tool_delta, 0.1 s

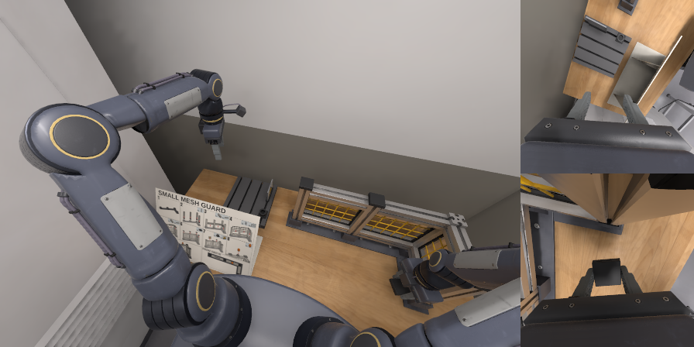R 471 720 129, 0 100 0, -2 0 -100, 47. L -143 437 495, 0 100 0, 2 0 -100, 60. Base. Camera 838, 0 75 66, 100 0 0

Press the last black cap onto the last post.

R499500452500500500490 L500500500 B500500500
